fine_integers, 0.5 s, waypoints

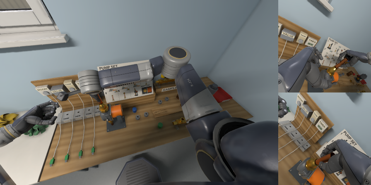R 474 127 375, 2 0 -100, 96 30 2, 13, tips 15 31 124, 23 59 126, 6 60 126, -10 43 56, -22 41 51. L 414 291 400, 8 -95 -30, -100 -9 0, 30, tips 16 -16 107, 16 -78 107, 6 -44 74, -10 -40 66, -22 -39 59. Base. Head -14 49. Camera 109 -17 787, 64 -16 -75, -25 -97 0
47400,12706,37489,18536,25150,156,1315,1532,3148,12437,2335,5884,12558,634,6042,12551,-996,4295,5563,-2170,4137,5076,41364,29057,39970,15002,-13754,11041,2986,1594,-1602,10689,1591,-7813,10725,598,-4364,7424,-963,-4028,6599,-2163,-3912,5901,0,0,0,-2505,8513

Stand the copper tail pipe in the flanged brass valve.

47388,12716,36490,18538,25154,159,0,1678,5100,11804,2125,4822,12186,597,5046,12135,-1009,4324,5544,-2130,4136,5074,41359,29056,39980,14998,-13754,11042,3019,1588,-1582,10704,1577,-7816,10718,599,-4365,7435,-964,-4031,6613,-2125,-3921,5865,-2,-10,-3,-2499,8510
